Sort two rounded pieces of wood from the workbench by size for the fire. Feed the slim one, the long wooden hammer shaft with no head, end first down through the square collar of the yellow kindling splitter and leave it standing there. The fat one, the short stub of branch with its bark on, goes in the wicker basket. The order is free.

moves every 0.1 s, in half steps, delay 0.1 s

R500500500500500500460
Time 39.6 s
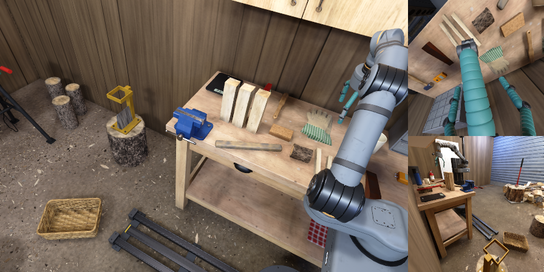C546 R658645435517598508407513534128e618576378

R495500512501494498460
R488498529507482495460
R478496550514468493460
R467496564521456494462
R458498572525450498500
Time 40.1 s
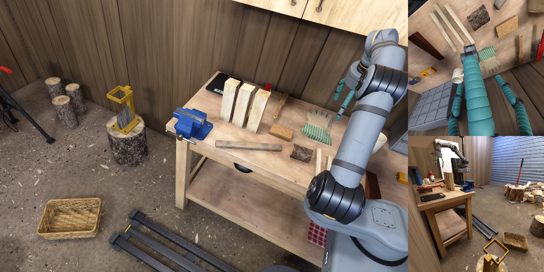C546 R654644443518597517403515519105e617576377

R451504568526448504500
R446512559525448511500
R438520549524448515500
R430530534521450521500
R421540521516450524500
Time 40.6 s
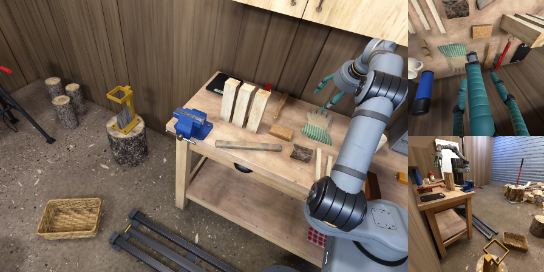C546 R638649460492590543405506470080e618581375

R416550508512450526500e522542511
R408558496507452528500e520548517
R407564482503456527500e514546520
R406568471499460526500e509548524
R407572463496462523500
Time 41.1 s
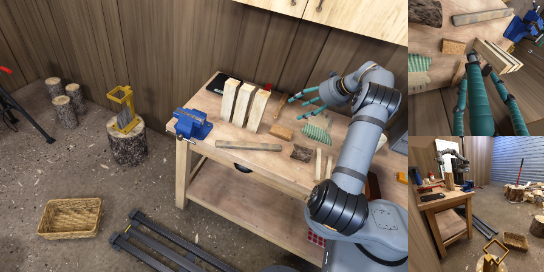C546 R613665458453581536427487433080e622592380

R410572460493464520500
R412572460488466519500
R414572464487468518500
R420572470488472514500
R427572473488474511500
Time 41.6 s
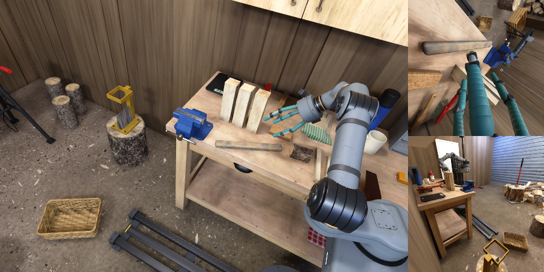C546 R590684448433573511454470416080e619606390

R441564480491482508500
R455556487496490505500
R471542493499494502500
R480528498
R492516503
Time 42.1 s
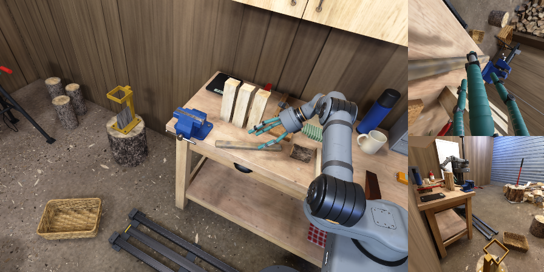C546 R578698445429571500465464413080e615616397

hold
R500500500
hold
hold
R502504501e501508496
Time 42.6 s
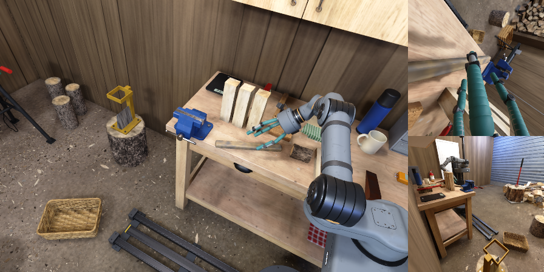C546 R578699445429571500464465414080e615617397

R502508501
R503510503
R503510505
R503510505
R503510503
